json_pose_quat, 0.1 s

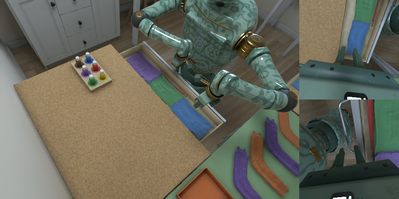R 289 5 768, -21 0 -98, 98 1 -21, 30. L 492 296 934, 1 -18 -98, -100 0 -1, 24. Base. Camera 992 445 1636, -39 -36 -85, -79 61 11
{"right": {"position": [0.289, 0.005, 0.768], "rotation": [0.073, -0.698, -0.708, 0.073], "gripper": 0.030}, "left": {"position": [0.492, 0.296, 0.934], "rotation": [0.061, 0.704, -0.704, 0.064], "gripper": 0.024}, "base": [0.000, 0.000, 0.000]}

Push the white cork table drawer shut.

{"right": {"position": [0.287, 0.005, 0.766], "rotation": [0.074, -0.698, -0.709, 0.072]}, "left": {"position": [0.492, 0.299, 0.934], "rotation": [0.060, 0.705, -0.704, 0.063]}}
